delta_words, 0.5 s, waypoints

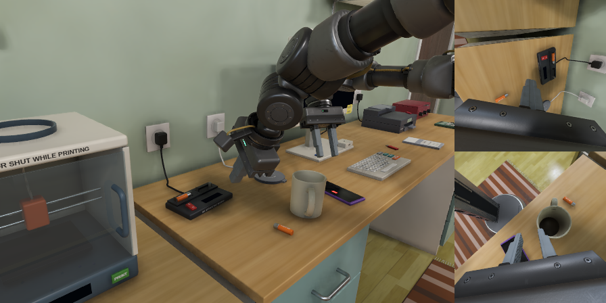R 270 268 795, 11 85 -51, -98 0 -21, 32. L 23 259 603, -31 84 45, -31 -54 78, 0. Camera 1183, 1 32 95, 100 -2 0

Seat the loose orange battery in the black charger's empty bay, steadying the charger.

R left 113 down 24 near 122 tipaway 5 ccw 22 tipright 1 L right 0 tipaway 0 open 1
